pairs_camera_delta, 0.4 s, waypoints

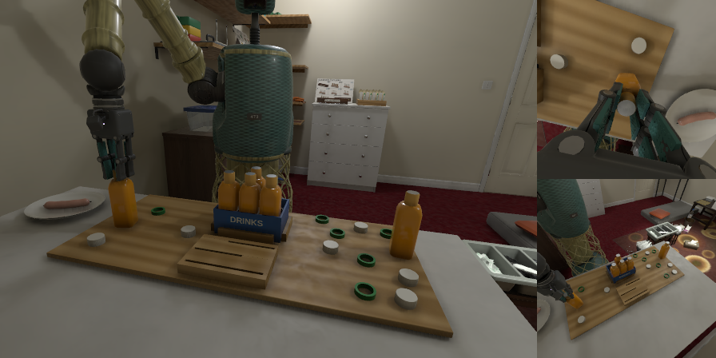R -372 -21 684, -3 95 32, -97 -10 21, 24. Camera 373, 3 -95 -32

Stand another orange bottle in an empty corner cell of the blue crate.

position x=+37 y=-61 z=-15 rotation rx=-0.2 ry=+3.2 rz=+1.2 grip=-24
